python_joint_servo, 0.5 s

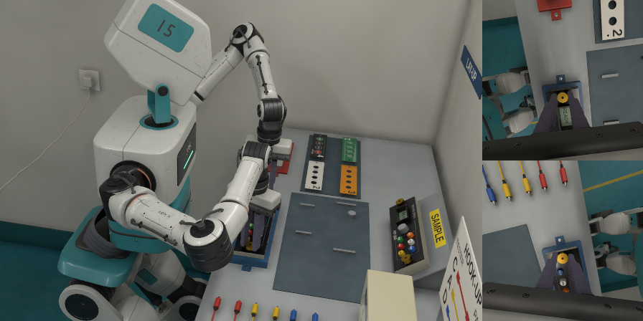R joints 101 41 -82 123 -75 98 -163, 345 -137 55, 0 0 -100, -92 40 0, 23. L joints 140 29 -125 120 126 -67 160, 351 118 58, 0 0 -100, 100 -1 0, 24. Torso joints 195. Base. Camera 461 -1283 955, -11 86 -50, 99 16 5
right.servo_j([1.759, 0.712, -1.430, 2.143, -1.307, 1.714, -2.845])
right.gripper.move(0.023)
left.servo_j([2.438, 0.501, -2.175, 2.093, 2.204, -1.173, 2.786])
left.gripper.move(0.024)
torso.move(0.195)
base.move(0.000, 0.000, 0.000)

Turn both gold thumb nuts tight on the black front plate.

right.servo_j([1.849, 0.722, -1.529, 2.143, -1.272, 1.644, -1.791])
right.gripper.move(0.021)
left.servo_j([2.280, 0.576, -1.998, 2.089, 2.091, -1.311, 1.793])
left.gripper.move(0.021)
